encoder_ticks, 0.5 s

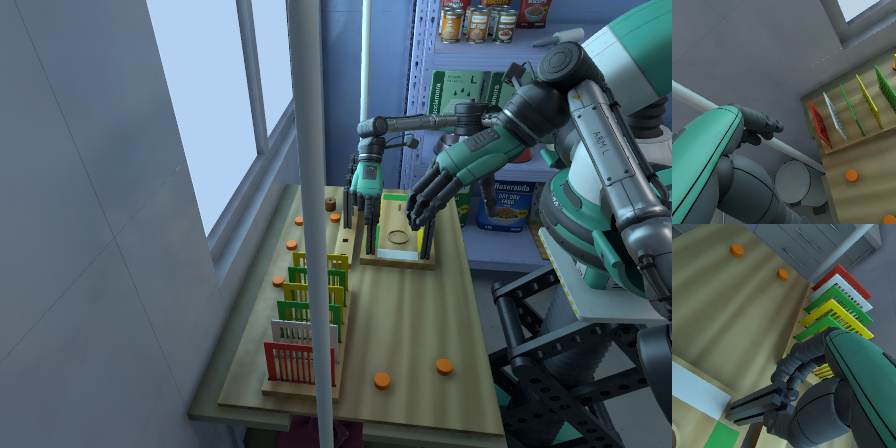R joints 65 53 -59 98 102 -75 -52, 472 -154 157, 1 0 -100, 1 100 0, 24, tips 15 26 125, 24 65 126, 5 65 125, -10 42 56, -22 41 51. L joints 114 65 -62 134 91 -110 75, 349 199 418, 0 0 -100, -98 -18 0, 96, tips 15 12 123, 21 -106 124, 4 -106 125, -13 -107 122, -28 -104 102. Torso joints 277. Base. Camera 454 707 754, 11 -80 -59, -99 -12 -1
2787,2655,1380,3165,3208,1199,1451,24,15,26,125,24,65,126,5,65,125,-10,42,56,-22,41,51,3348,2792,1347,3570,3079,799,2898,96,15,12,123,21,-106,124,4,-106,125,-13,-107,122,-28,-104,102,277,0,0,2048

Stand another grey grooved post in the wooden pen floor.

2790,2654,1381,3165,3209,1196,1453,38,15,19,125,24,73,126,6,73,125,-10,40,62,-21,39,56,3348,2793,1347,3570,3079,800,2898,96,15,12,123,21,-106,124,4,-106,125,-13,-107,122,-28,-104,102,277,0,0,2048
